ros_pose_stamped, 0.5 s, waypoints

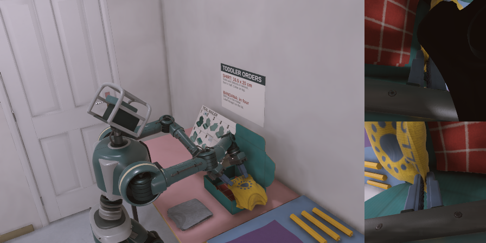R 621 -132 120, 14 -53 -83, -1 84 -54, 7. L 522 -138 110, 52 -53 -68, 2 -78 62, 6. Base. Camera -196 -1232 1055, 37 84 -41, 90 -43 -8
right_pose: {position: {x: 0.6206, y: -0.1318, z: 0.1202}, orientation: {x: -0.026, y: 0.957, z: -0.280, w: 0.065}}
right_gripper: {position: 0.0067}
left_pose: {position: {x: 0.5216, y: -0.1375, z: 0.1100}, orientation: {x: 0.910, y: 0.100, z: 0.249, w: 0.316}}
left_gripper: {position: 0.0061}
base: {forward: 0.0000, left: 0.0000, turn_left: 0.000}

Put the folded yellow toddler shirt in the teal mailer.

right_pose: {position: {x: 0.6205, y: -0.0833, z: 0.0878}, orientation: {x: -0.021, y: 0.978, z: -0.198, w: 0.066}}
right_gripper: {position: 0.0070}
left_pose: {position: {x: 0.5217, y: -0.0898, z: 0.0836}, orientation: {x: 0.934, y: 0.082, z: 0.255, w: 0.236}}
left_gripper: {position: 0.0065}
base: {forward: -0.0001, left: 0.0002, turn_left: 0.000}
